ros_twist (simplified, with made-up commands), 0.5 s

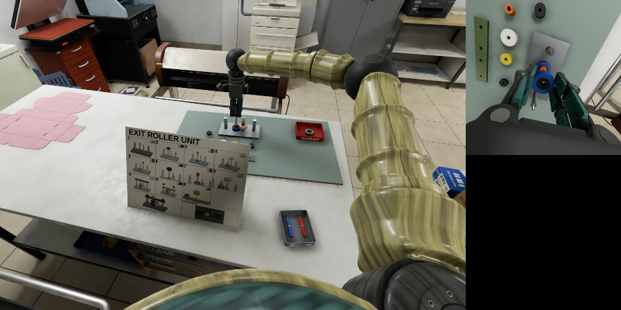R 908 -402 133, 0 0 -100, 85 -53 0, 36. Base. Head -24 46. Camera 124 -34 727, 64 -28 -72, -41 -91 0

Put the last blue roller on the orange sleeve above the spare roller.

twist: {linear: {x: 0.001, y: 0.000, z: -0.024}, angular: {x: 0.00, y: 0.00, z: 0.00}}
gripper: {position: 0.000}
cmd_vel: {linear: {x: 0.000, y: 0.000}, angular: {z: 0.000}}
head: {pan: 0.00, tilt: 0.00}
